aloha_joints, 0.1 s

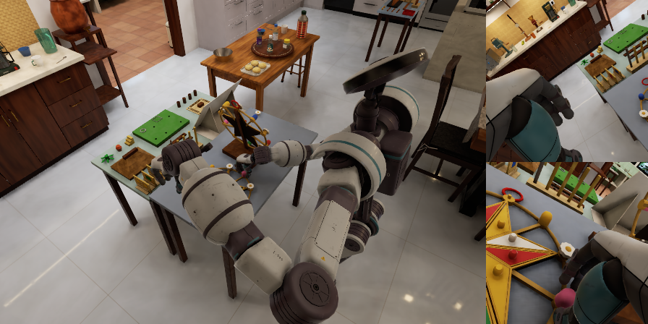R joints 36 17 -55 109 -6 -93 66, 586 44 838, 4 -1 -100, 98 -20 4, 36, tips 22 29 153, 33 86 155, 9 86 154. L joints 77 108 -47 118 96 -66 15, 464 583 1332, 4 0 -100, -100 0 -4, 50, tips 21 -23 153, 34 -93 155, 9 -93 155. Torso joints 549. Base. Camera -133 927 2085, 44 -54 -71, -78 -62 -2
[1.340, 1.888, -0.817, 2.052, 1.678, -1.147, 0.265, 0.42, 0.021, -0.023, 0.153, 0.034, -0.093, 0.155, 0.009, -0.093, 0.155, 0.637, 0.293, -0.961, 1.900, -0.101, -1.627, 1.146, 0.31, 0.022, 0.029, 0.153, 0.033, 0.086, 0.155, 0.009, 0.086, 0.154, 0.549, 0.000, 0.000, 0.000]

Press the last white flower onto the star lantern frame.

[1.340, 1.889, -0.818, 2.053, 1.678, -1.147, 0.265, 0.42, 0.021, -0.022, 0.153, 0.034, -0.093, 0.155, 0.009, -0.093, 0.155, 0.638, 0.295, -0.956, 1.945, -0.107, -1.679, 1.139, 0.36, 0.022, 0.025, 0.153, 0.033, 0.091, 0.155, 0.009, 0.091, 0.154, 0.549, 0.000, 0.000, 0.000]
